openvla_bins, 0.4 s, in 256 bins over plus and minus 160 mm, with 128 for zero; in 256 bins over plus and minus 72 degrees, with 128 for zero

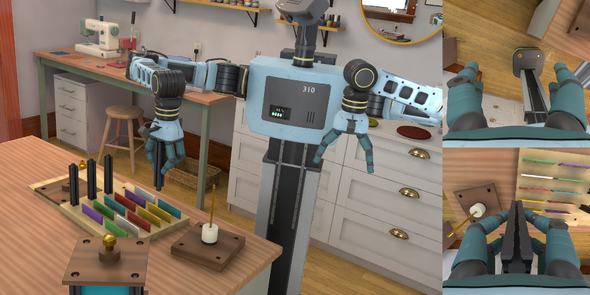R -148 48 1221, -8 93 37, -80 -28 53, 13, tips 19 -14 130, 19 16 131, -19 6 127, -19 -5 127. L 310 33 1182, -8 93 36, -96 -17 24, 112, tips 19 66 131, 19 -66 131, -19 -66 131, -19 66 131. Base. Camera 712, 8 -93 -36

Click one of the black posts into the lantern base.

178 130 71 129 124 126 0 128 128 128 128 128 128 128 128 128 128 128 128 128 128 128 128 128 128 255 128 128 128 128 128 128 128 128 128 128 128 128 128 128 128
